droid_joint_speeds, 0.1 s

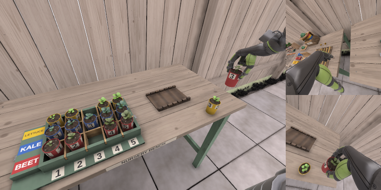R joints 94 94 -64 79 91 -82 -4, 384 -621 1020, 3 7 -100, 99 -17 2, 45, tips 17 17 125, 22 78 126, 4 77 126, -10 40 66, -22 39 60. L joints 126 92 -87 121 75 -105 55, 350 459 1039, 1 0 -100, -82 -58 0, 96, tips 15 12 123, 21 -106 124, 4 -106 125, -13 -107 122, -28 -104 102. Torso joints 303. Base. Head -25 38. Camera 98 -37 1285, 72 -33 -61, -42 -91 0

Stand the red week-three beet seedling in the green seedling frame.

[0.15, 0.06, -0.16, 0.79, 0.08, 0.03, 0.43, 0.69, 0.000, 0.000, 0.000, 0.000, 0.000, 0.000, 0.000, 0.000, 0.000, 0.000, 0.000, 0.000, 0.000, 0.000, 0.000, 0.01, -0.02, 0.01, -0.02, 0.01, -0.02, -0.01, 0.00, 0.000, 0.000, 0.000, 0.000, 0.000, 0.000, 0.000, 0.000, 0.000, 0.000, 0.000, 0.000, 0.000, 0.000, 0.000, -0.010, 0.000, 0.000, 0.00, 0.00, 0.00]
